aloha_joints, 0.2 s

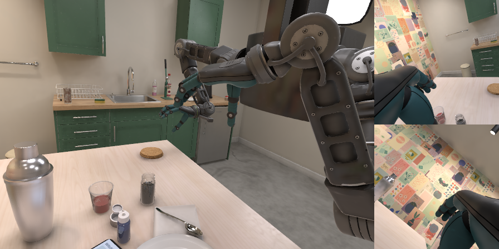R joints -29 108 -62 144 -83 -94 137, 267 -361 151, 76 -4 -64, 64 8 76, 83, tips 15 -2 124, 21 96 126, 4 96 125, -13 96 122. L joints 26 21 -4 132 71 -96 6, 415 105 326, -5 -42 -91, -63 72 -30, 96, tips 15 12 123, 21 -106 124, 4 -106 125, -13 -107 122. Torso joints 501. Base. Camera 688 460 418, -51 -81 -28, -85 51 8
[0.446, 0.374, -0.069, 2.299, 1.237, -1.679, 0.106, 1.00, 0.015, 0.012, 0.123, 0.021, -0.106, 0.124, 0.004, -0.106, 0.125, -0.013, -0.107, 0.122, -0.507, 1.888, -1.076, 2.513, -1.449, -1.636, 2.397, 0.87, 0.015, -0.002, 0.124, 0.021, 0.096, 0.126, 0.004, 0.096, 0.125, -0.013, 0.096, 0.122, 0.501, 0.000, 0.000, 0.000]

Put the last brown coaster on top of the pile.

done
